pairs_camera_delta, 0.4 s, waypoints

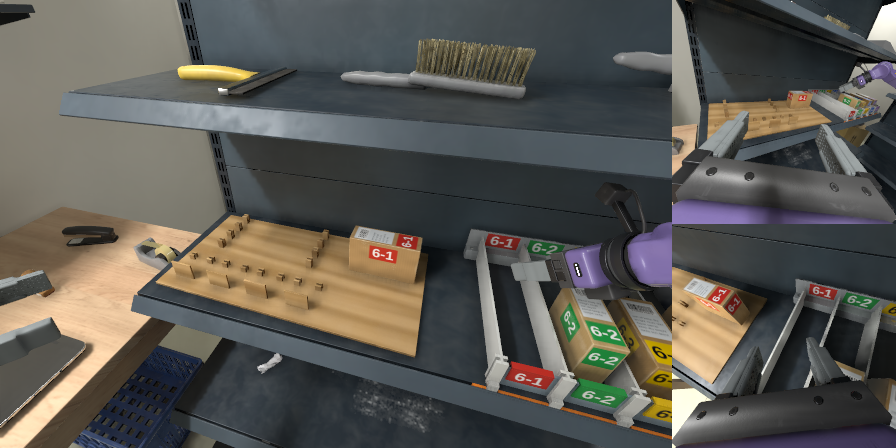R 335 72 505, -19 19 96, 96 -16 22, 62. L -366 101 378, 74 -30 60, 67 42 -61, 94. Base. Head 0 34. Camera 1399, 0 -82 -57

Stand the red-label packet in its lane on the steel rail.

R: position x=-126 y=-47 z=+73 rotation rx=-0.2 ry=-26.1 rz=-17.9 | L: position x=+0 y=+0 z=+0 | base forward=+0 left=+0 turn_left=+0.0
